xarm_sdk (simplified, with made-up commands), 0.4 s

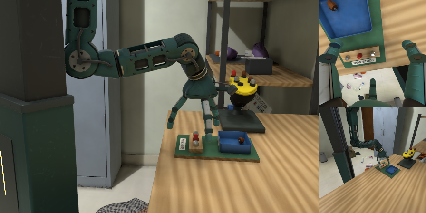R 329 -140 901, 0 0 -100, -100 7 0, 148, tips 0 -85 152, 73 42 152, -73 42 153. Base. Camera -434 -690 1207, 71 66 -25, 68 -73 1
arm.set_servo_cartesian([329.2, -140.0, 900.9, 179.9, -0.1, -94.2])
arm.set_gripper_position(850)
arm.move_thumb(0.0, -84.6, 152.3)
arm.move_index(72.8, 42.1, 152.1)
arm.move_middle(-73.0, 42.1, 152.5)
base.move(0.0, 0.0, 0.0)

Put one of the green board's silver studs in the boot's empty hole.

arm.set_servo_cartesian([328.3, -138.3, 897.9, 180.0, -0.1, -97.1])
arm.set_gripper_position(701)
arm.move_thumb(0.0, -68.9, 152.5)
arm.move_index(57.7, 33.4, 152.4)
arm.move_middle(-59.5, 34.3, 152.8)
